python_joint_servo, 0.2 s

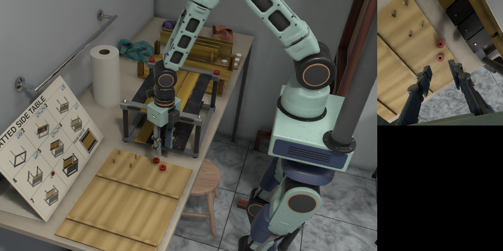R joints -10 41 5 118 -9 22 46, 434 101 115, -1 0 -100, -40 -92 1, 42. Torso joints 444. Camera 135 1094 1049, 17 -76 -63, -96 -27 7
arm.servo_j([-0.168, 0.712, 0.091, 2.064, -0.164, 0.380, 0.798])
arm.gripper.move(0.042)
torso.move(0.444)

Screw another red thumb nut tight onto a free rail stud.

arm.servo_j([-0.189, 0.800, 0.066, 2.048, -0.171, 0.298, 0.808])
